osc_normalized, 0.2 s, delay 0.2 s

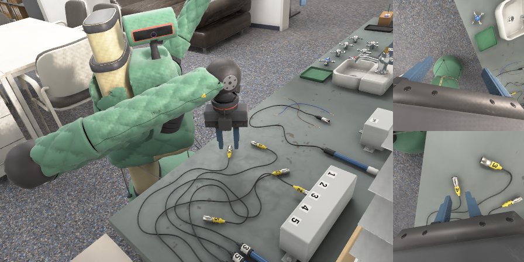R 261 -583 849, 0 0 -100, 97 -25 0, 32. L 641 -39 1075, 0 0 -100, 0 -100 0, 110. Camera 177 -1232 1367, 0 82 -58, 99 -9 -13

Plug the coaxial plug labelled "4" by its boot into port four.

[-0.001, 0.005, -0.094, 0.000, 0.000, 0.000, 0.43, -0.001, 0.003, 0.001, 0.000, 0.000, 0.000, -1.00]
